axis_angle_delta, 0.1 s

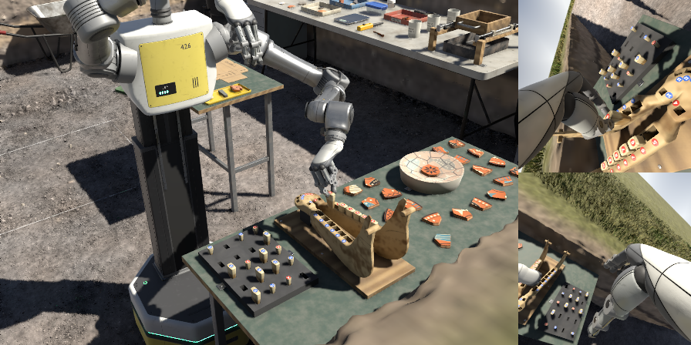R 529 56 604, 0 0 -100, 100 0 0, 104, tips 9 -10 133, 25 112 135, 7 113 135, -11 113 131. L 627 262 163, 42 6 -90, -19 98 -2, 2, tips 16 -38 134, 18 -63 135, 7 -48 68, -11 -47 60. Base. Camera 1727 -537 1055, -76 39 -52, 48 88 -5

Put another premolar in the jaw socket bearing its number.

right position: 0.0 0.0 0.0
left position: -2.1 3.2 -0.9; rotation: -0.19 0.61 0.77 0.8; gripper: 0.0; thumb: 0.1 -1.3 -0.5; index: 0.1 1.3 -0.5; middle: 0.0 0.0 0.0; ring: 0.0 0.0 0.0
base: 0.0 0.0 0.0
